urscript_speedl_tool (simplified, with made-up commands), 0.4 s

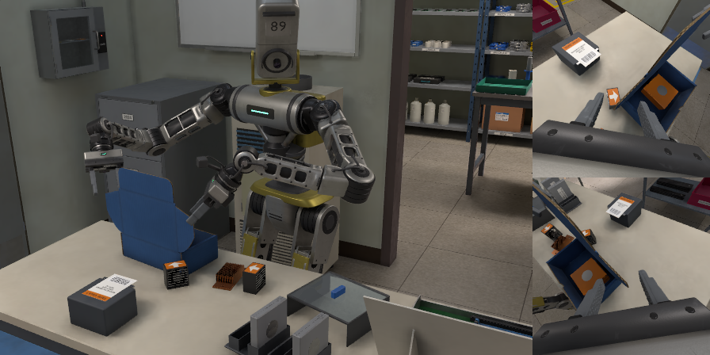R -478 590 1626, 22 73 -65, -94 -1 -33, 60. L -200 591 1424, -68 73 0, 1 1 100, 60. Base. Camera 791, 0 32 95, 100 1 0

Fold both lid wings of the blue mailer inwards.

right: speedl(in_tool([-0.003, -0.015, 0.087, -0.02, 0.00, 0.05]), a=5)
right: rq_move(126)
left: speedl(in_tool([0.001, 0.015, 0.090, -0.01, 0.00, -0.02]), a=5)
left: rq_move(134)
set_base([0.000, 0.000, 0.000])
